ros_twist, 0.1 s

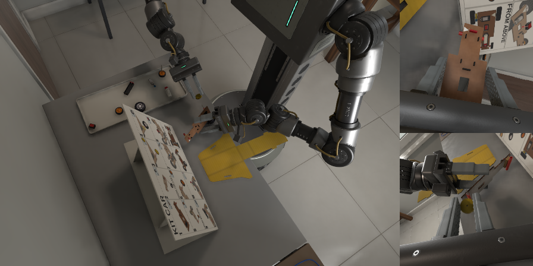R 400 -10 114, 12 90 -42, 90 -28 -33, 20. L 448 77 50, 77 -50 -40, 22 -37 90, 59. Base. Camera 801 436 1032, -31 -31 -90, -79 61 6

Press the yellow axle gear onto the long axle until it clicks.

right_twist: {linear: {x: 0.000, y: 0.000, z: 0.000}, angular: {x: 0.00, y: 0.03, z: -0.03}}
right_gripper: {position: 0.014}
left_twist: {linear: {x: 0.000, y: 0.000, z: 0.000}, angular: {x: 0.00, y: 0.00, z: 0.00}}
left_gripper: {position: 0.057}
cmd_vel: {linear: {x: 0.000, y: 0.000}, angular: {z: 0.00}}
